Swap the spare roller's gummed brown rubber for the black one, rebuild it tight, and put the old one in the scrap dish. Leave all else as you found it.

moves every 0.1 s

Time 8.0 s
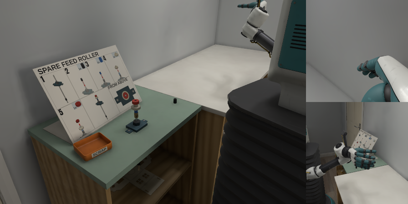C527 R630524582468495595594486531096t515488623i521606624m504606625r487607622l472604602e657576475

R500498498
B499502503
B495507510
R498497498 B490514521
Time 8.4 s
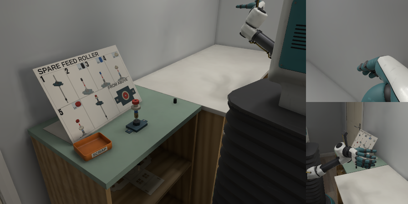C527 R626525582466495594593486533096t515488623i521606624m504606625r487607622l472604602e656576475

B485521532
B480527541
B475533550
B472537558
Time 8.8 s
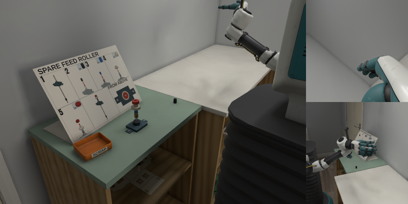C527 R595524567454495589588486545096t515488623i521606624m504606625r487607622l472604602e641576467

B469540563
B466544568
B464545571
B463546574
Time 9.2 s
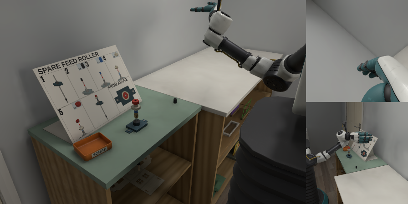C527 R553524539437495577577486562096t515488623i521606624m504606625r487607622l472604602e620576451

B463547574
B464546573
B466544569
B467542566
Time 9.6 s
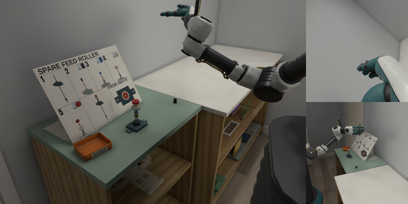C527 R516524501421495562562486577096t515488623i521606624m504606625r487607622l472604602e600576429

B470538559
B474533553
B479528544
B484522534
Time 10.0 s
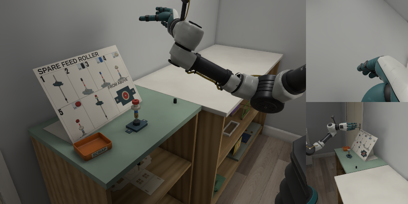C527 R497524470413495549549486586096t515488623i521606624m504606625r487607622l472604602e589576411

B489516524
B494509514
hold
hold
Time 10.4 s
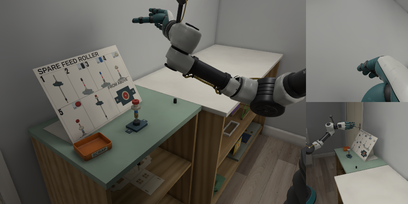C527 R493524463411495546546486588096t515488623i521606624m504606625r487607622l472604602e586576405

hold
hold
hold
hold
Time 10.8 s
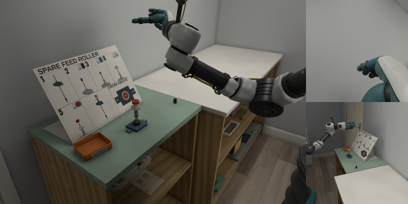C527 R492524463411495546546486588096t515488623i521606624m504606625r487607622l472604602e586576404

hold
hold
hold
hold
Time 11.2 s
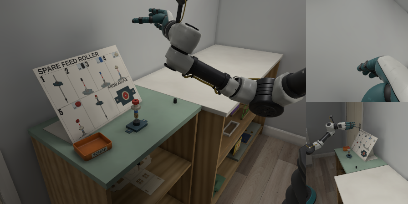C527 R492524463411495546546486588096t515488623i521606624m504606625r487607622l472604602e586576404

R501502497500499496500t500509501i500491501m500491500r500491500l500493504
R501507496499497491500t500512501i500488501m500488500r500488500l500491505
R502511495498496487500t500513501i500486501m500488500r500488500l501491504
R502515495497496484500t500512500i500489500m500488500r500488500l501490504
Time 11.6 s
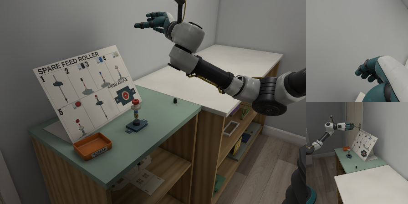C527 R493529462410509542540482590077t515501624i521592626m504594625r488594622l472595607e589576406

R502517494497495483500t500512500i500489500m500488500r500488500l500492503
R501518494497495482500t500511500i500490500m500488500r500488500l500490502
R501518494497495482500t500513500i500494500m500497500r500495500l500494500
R500517494498495482500t500503500i500497500m500496500r500496500
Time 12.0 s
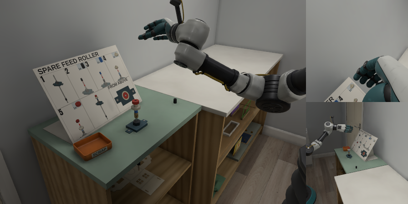C527 R493539459413535534527477593052t515515625i521581626m504583625r488582622l473584609e592575408

R500517494498494482500t501514498i500492499m500495499l500499500
R500517494497494482500t502530492i500482497m500488498
R501518494497495481500t500497500i500501500m500499500
R500518494497495481500m500503501l500499500
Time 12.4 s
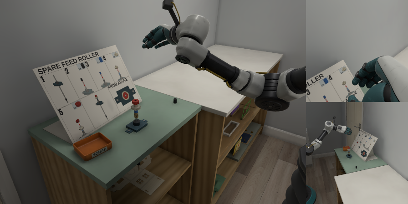C527 R493548457424559525513476596031t516528623i521573625m504576625r488580622l473583610e592574409

R499518494497495482500
R499518494497495482500
R499518494497495482500
R499518494497495482500
